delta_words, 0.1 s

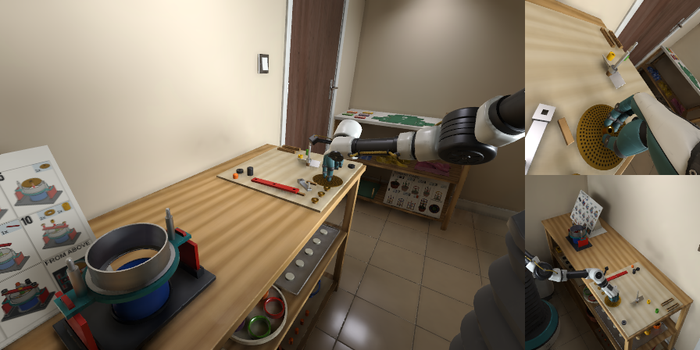R 259 398 872, 0 100 0, 3 0 100, 10, tips 15 32 124, 24 58 125, 6 57 125, -10 40 66, -22 39 59. Base. Camera 425, 1 41 91, 100 -2 0

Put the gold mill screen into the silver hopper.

R up 19 away 1 close 10t501513496i499495499m500494497r500500497l501500498 B500500500
